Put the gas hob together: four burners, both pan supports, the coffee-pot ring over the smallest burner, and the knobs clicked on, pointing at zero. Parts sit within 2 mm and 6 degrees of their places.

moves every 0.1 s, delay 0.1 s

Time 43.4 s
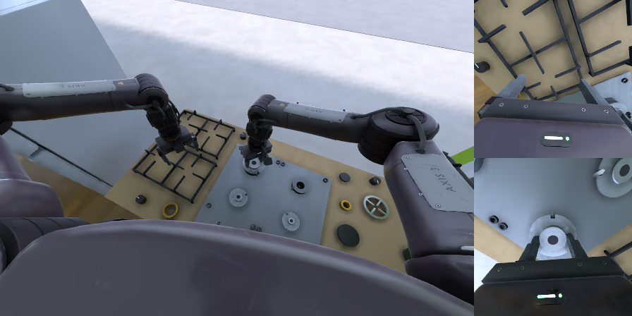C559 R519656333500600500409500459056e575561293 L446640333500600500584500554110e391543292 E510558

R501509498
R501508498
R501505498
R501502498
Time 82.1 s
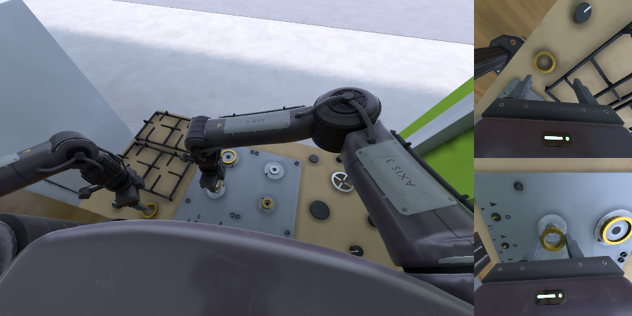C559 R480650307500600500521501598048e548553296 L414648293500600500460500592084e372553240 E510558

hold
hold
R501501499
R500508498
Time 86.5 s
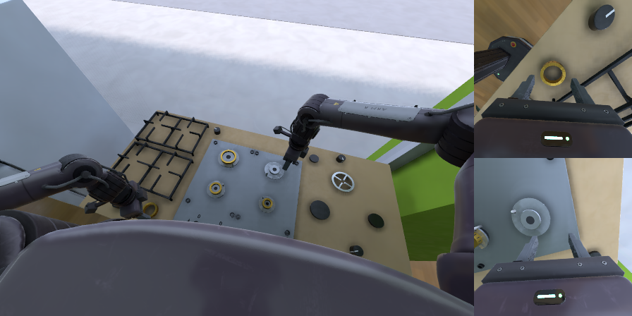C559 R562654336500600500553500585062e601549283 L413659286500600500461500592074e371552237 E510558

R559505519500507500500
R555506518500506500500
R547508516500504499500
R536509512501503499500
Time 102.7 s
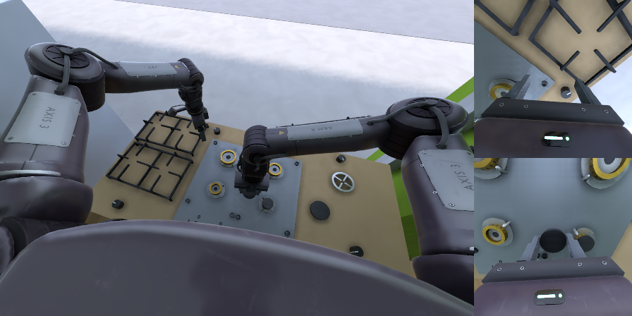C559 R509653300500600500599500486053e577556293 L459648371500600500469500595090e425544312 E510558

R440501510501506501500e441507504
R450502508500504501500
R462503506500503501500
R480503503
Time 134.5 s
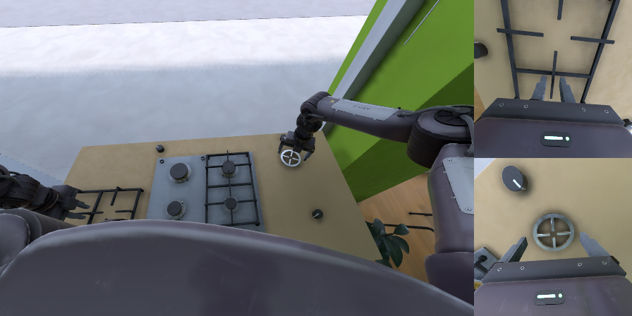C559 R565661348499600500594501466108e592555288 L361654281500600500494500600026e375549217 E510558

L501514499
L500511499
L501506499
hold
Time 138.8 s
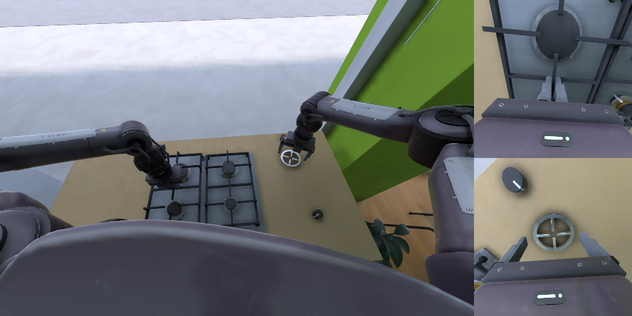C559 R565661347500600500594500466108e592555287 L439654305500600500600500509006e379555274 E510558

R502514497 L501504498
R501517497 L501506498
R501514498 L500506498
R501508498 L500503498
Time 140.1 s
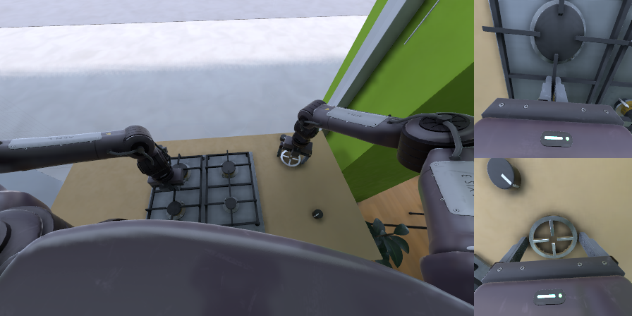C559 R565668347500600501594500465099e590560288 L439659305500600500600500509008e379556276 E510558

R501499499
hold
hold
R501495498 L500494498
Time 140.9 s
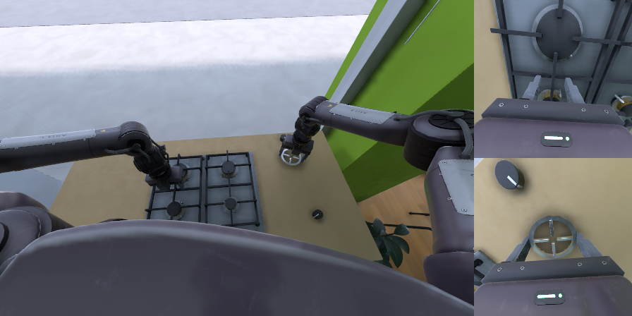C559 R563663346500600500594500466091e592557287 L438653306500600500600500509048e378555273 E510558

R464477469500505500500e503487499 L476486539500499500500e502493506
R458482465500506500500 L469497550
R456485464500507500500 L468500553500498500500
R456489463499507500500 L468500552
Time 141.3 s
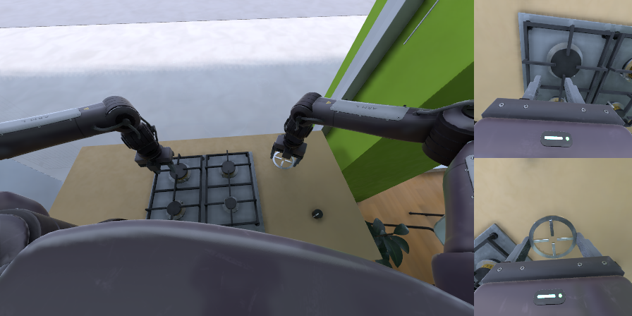C559 R548653334500600501591501459091e595551286 L428646322500600500600500510048e378552274 E510558

R456491462499507500500 L469498551500498501500
R456492462500507500500 L469498551
R457494462500507500500e477504511 L469499551501499501500
R456495462500507501500e471494513 L473507544501499500500
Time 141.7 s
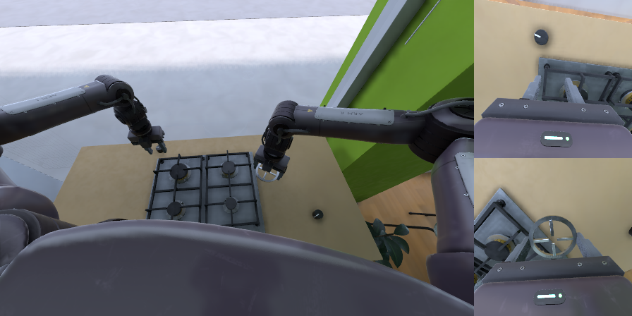C559 R529649317500600501586500450091e590552288 L414646345500600499599500513048e384552283 E510558

R455496462500507501500e467495512 L482521530e522506525
R456498462500507500500e460495513 L490528515
R457500462499507500500e457497511 L496525506
R462501467499505500500e460503508 L499516500
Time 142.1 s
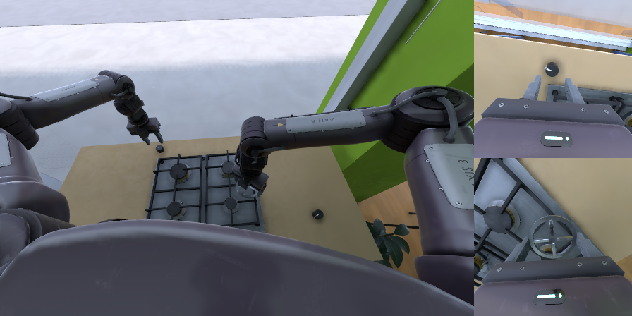C559 R508648301500600501580500441091e576550294 L406653360501600499599499513048e392555293 E510558

R470504473500503500500 L501506498501499501500
R482504482500502500500
R493502492500501501500
hold
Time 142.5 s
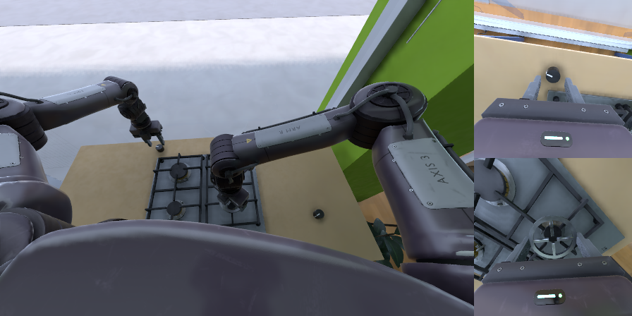C559 R495648290501600500577499436091e563552296 L406657360500600500599500514048e394556294 E510558

R502500500
hold
hold
hold
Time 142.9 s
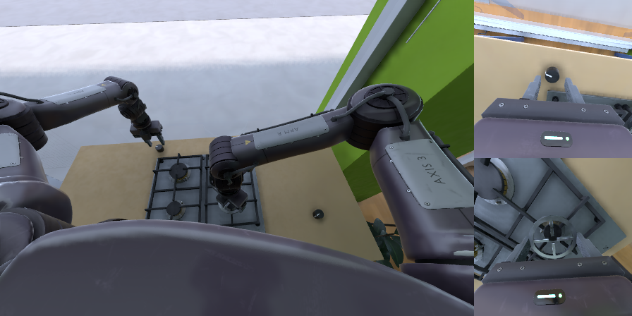C559 R495649289500600500577500436091e562552296 L405657360500600500599500514048e393556294 E510558

hold
R501502499 L500506498
R501504499 L499514498
R500506499500501500500 L500520498
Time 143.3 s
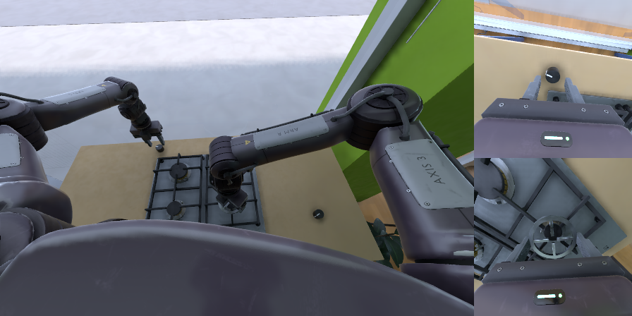C559 R495649290500600500577500436091e562552296 L405658360500600500599500514048e394557294 E510558

R501508498 L501521499
R501506498 L501513499
R501502498 L501503498
hold
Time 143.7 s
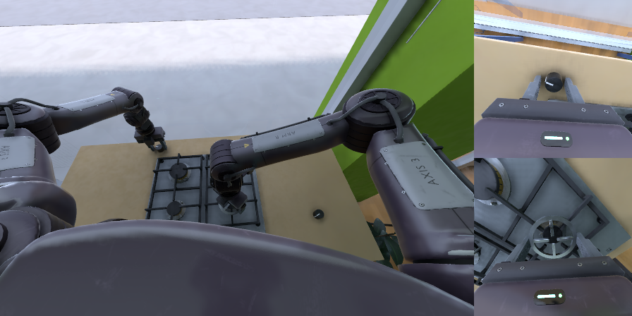C559 R495653289500600500576500435091e562554296 L405667360500600500599500514048e396560295 E510558

hold
R501500499
L501499499
R501500499500500500515 L501499499500500500474
hold
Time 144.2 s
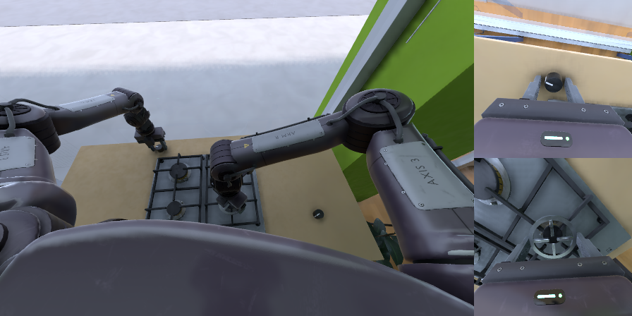C559 R495653289500600500576500435091e562554296 L405667360500600500599500514048e396560295 E510558

hold
hold
hold
R500500499
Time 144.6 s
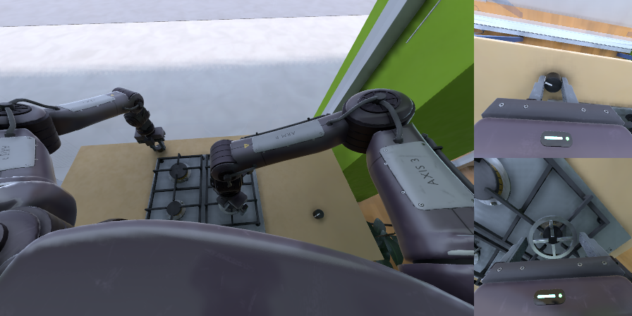C559 R495653289500600500576500435106e562554296 L405667360500600500599500514032e396561295 E510558

R500498499 L501497498
R501490499 L501489498
R505483499500499500500 L504480496500502500500
R522483498500497500500 L517472488500507500500
R541487498500496500500 L531467478500514500500e488483489
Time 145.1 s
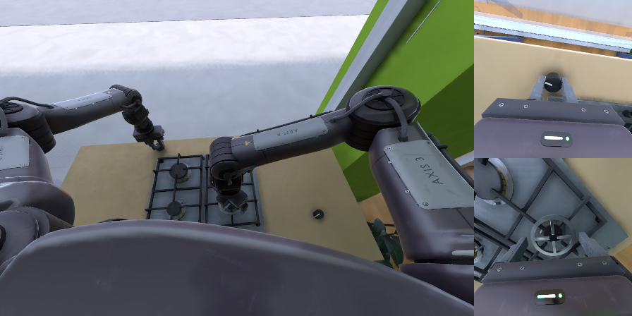C559 R495649289500600500577500436106e563552296 L406663360500600500599500513032e395558294 E510558

R555491497500494500500 L543470470500522500500e490484491
R562495495500492500500 L550476465500528500500
R563497492500490500500 L552482463500533500500
R561497490500489500500 L553485464500537500500
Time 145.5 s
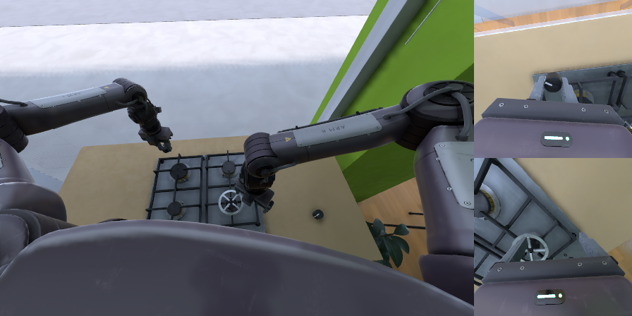C559 R517646289500600500582500443106e584548291 L423651348500600501598500482032e389553289 E510558

R560497488500489500500e553488464 L552489463499539500500
R560498486500489500500 L553491463499540500500
R560499483500489500500 L553492463500540500500
R561499481500489499500 L555493463500540500500e523497523
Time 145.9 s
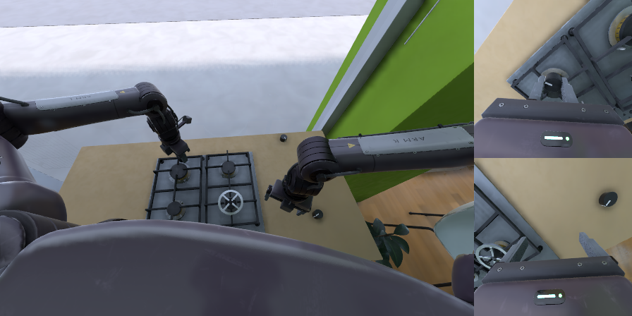C559 R544645284500600500591501458106e609543275 L446646332500600500571501430032e390552291 E510558

R560499479500489499500 L555495463499539500500e530493528
R558500476500489500500 L554496463499539500500e538490530
R556501475500489500500 L552497463500538500500e543492529
R554500473500490499500 L550498465500535499500e546498526
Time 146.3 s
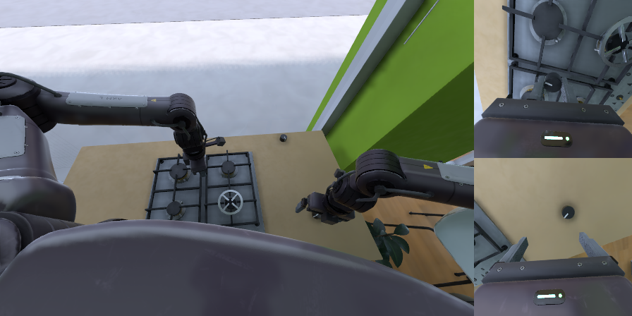C559 R570645275500600500596501474106e628544243 L470644316500600500517500401032e403549303 E510558

R551501472500491499500 L545500468500528499500e545502521
R548502471500491500500e490523419 L539502472500520499500e546494517
R545502471499493500500e484509436 L528504479500513500500e539491511
R541501472499495499500e485493454 L518504487500509500500
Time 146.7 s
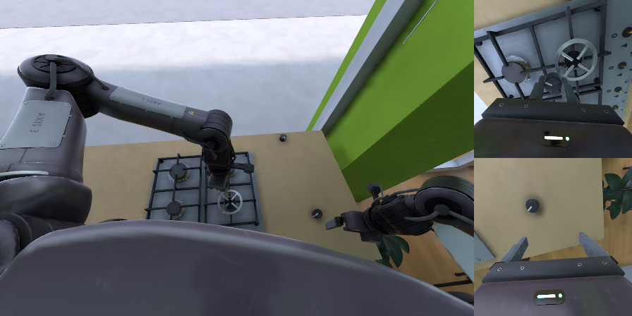C559 R591646264499600501599502488106e628554204 L490644303500600501474501404032e422547313 E510558

R529501480500496499500e489489470 L509504493
R519502487500497499500e493492484 L502501498499501499500
R509501493
R503500497500500499500
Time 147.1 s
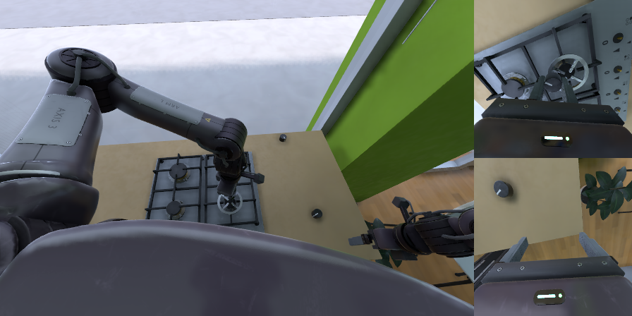C559 R606647255499600500600501495106e623551188 L495646299500600500466500406032e430547315 E510558

hold
hold
hold
hold
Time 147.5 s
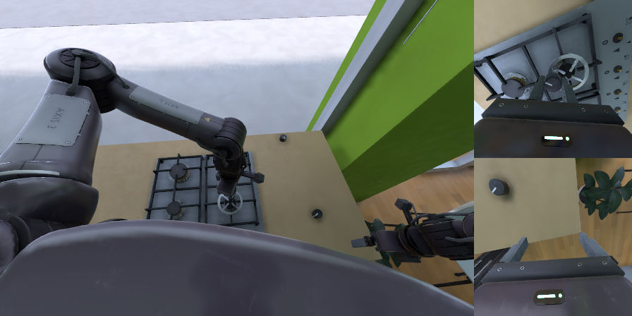C559 R607647254500600500600500495106e622551187 L495646299500600500466500406032e430547315 E510558

R498499500 L498500499
R497499500 L497500499
L497500499
hold
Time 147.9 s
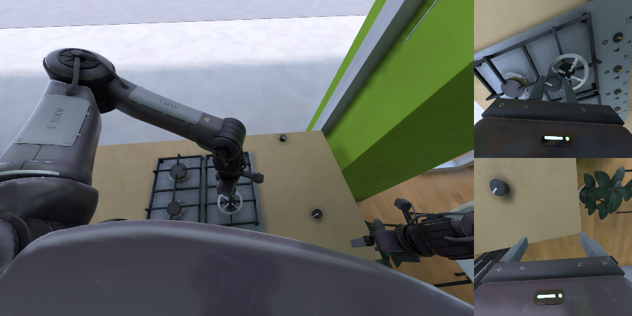C559 R607647254500600500600500495106e623551188 L495646299500600500466500406032e429547315 E510558

hold
hold
B499500504
B497498513
B494496524
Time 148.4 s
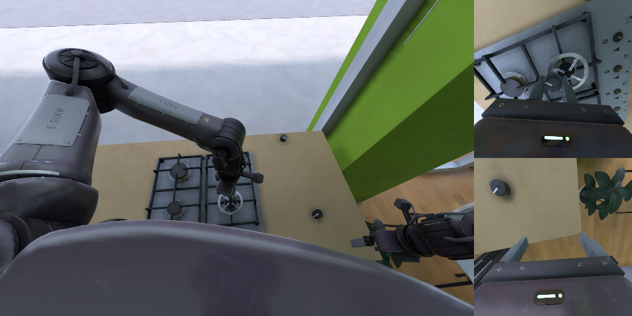C559 R606647254500600500600500495106e622551187 L495646299500600500466500406032e429547315 E510558

B491495535
B489493545
B487491554
B486490561
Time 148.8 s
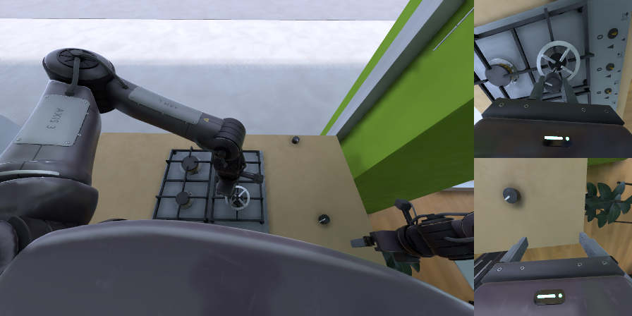C559 R607647254500600500600500495106e622551185 L495646299500600500466500406032e431547317 E510558

B484490567
B483489573
B482488576
B482488577
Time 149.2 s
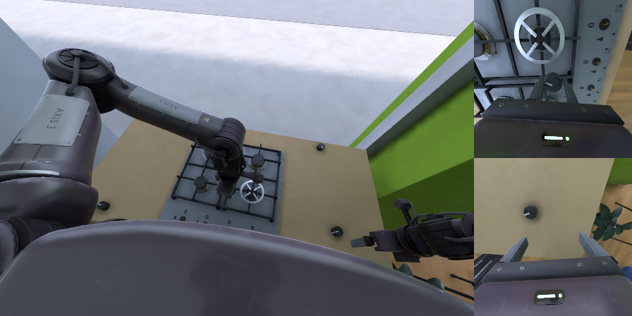C559 R607647254500600500600500495106e621551185 L495646299500600500466500406032e432547318 E510558

B482488576
B483488574
B484489570
B485490564
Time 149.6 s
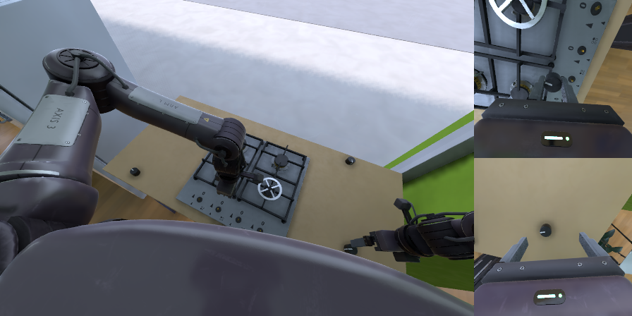C559 R607647254500600500600500495106e622551185 L495646299500600500466500406032e432547318 E510558

B486491557
B488492549
B491494540
B493496529
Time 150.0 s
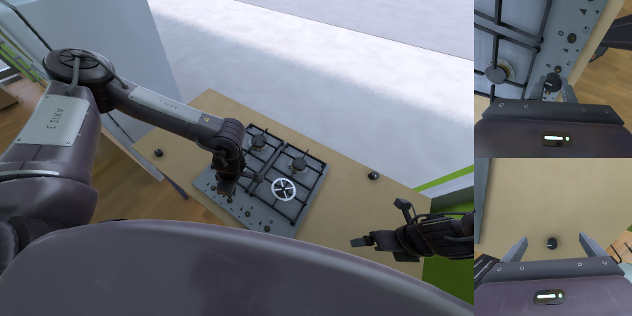C559 R607647254500600500600500495106e622551187 L495646299500600500466500406032e431547317 E510558

B496497518
hold
hold
hold
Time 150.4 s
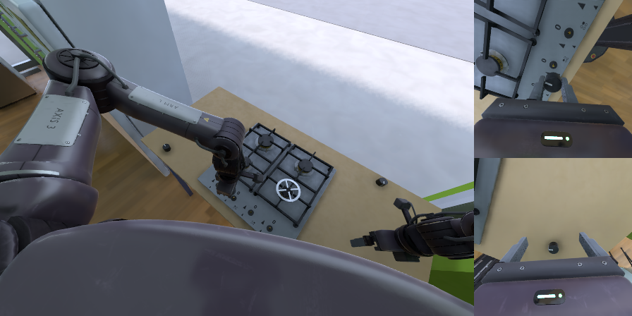C559 R607647254500600500600500495106e623551188 L495646300500600500466500406032e429547315 E510558

hold
hold
L502509497
L505518495
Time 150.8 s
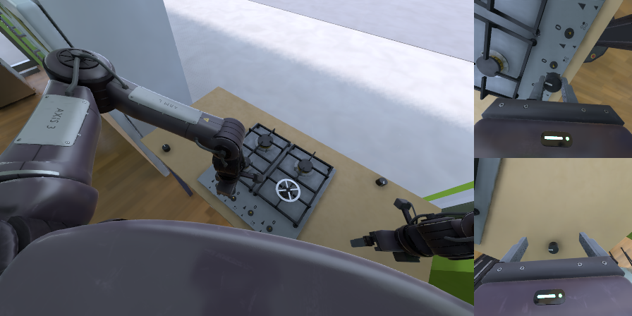C559 R607647254500600500600500495106e623551188 L495646299500600500466500406032e429547315 E510558

L504523497
L501523499
L499521499
L499516499
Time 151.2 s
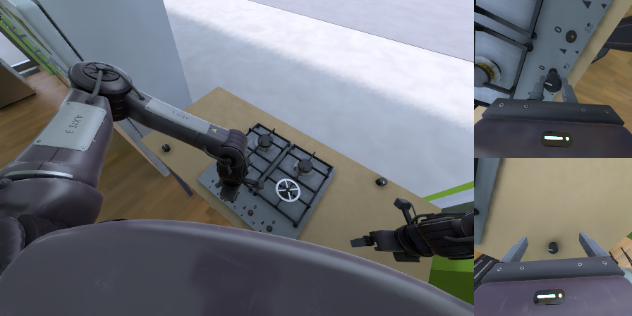C559 R606647254500600500600500495106e622551188 L496657298500600500466500406032e433553316 E510558

L498509499
L499504499
hold
hold
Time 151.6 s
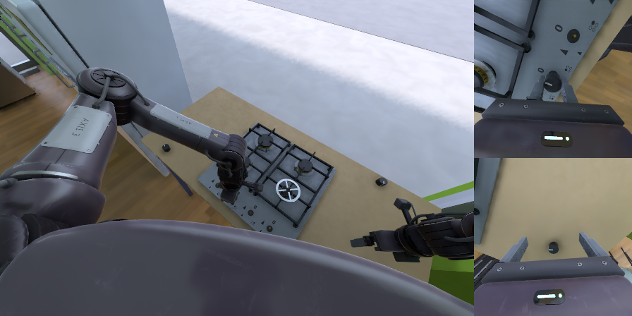C559 R607647254500600500600500495106e623551188 L496660298500600500466500406032e434556316 E510558

hold
L499502499500499500500
L499506499
L499508499
L499508500
